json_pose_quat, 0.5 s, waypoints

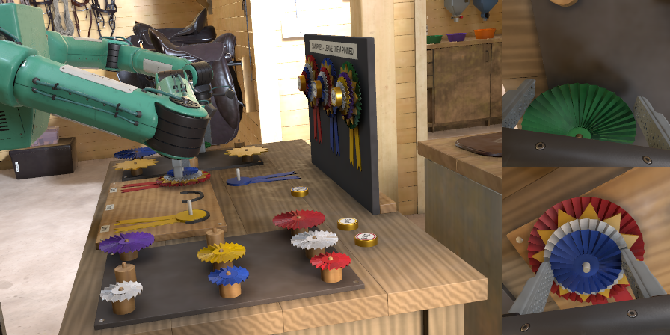R 443 22 929, 1 0 -100, -27 -96 0, 75. L 528 329 922, 1 0 -100, -26 -97 0, 110. Base. Camera 401 -1429 1281, 14 96 -24, 98 -17 -8
{"right": {"position": [0.443, 0.022, 0.929], "rotation": [0.000, -0.990, 0.138, -0.004], "gripper": 0.075}, "left": {"position": [0.528, 0.329, 0.922], "rotation": [0.000, 0.992, -0.130, 0.003], "gripper": 0.110}, "base": [0.000, 0.000, 0.000]}

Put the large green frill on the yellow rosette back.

{"right": {"position": [0.443, 0.022, 0.927], "rotation": [-0.002, -0.990, 0.140, -0.002], "gripper": 0.071}, "left": {"rotation": [0.001, 0.991, -0.133, 0.003], "gripper": 0.098}}
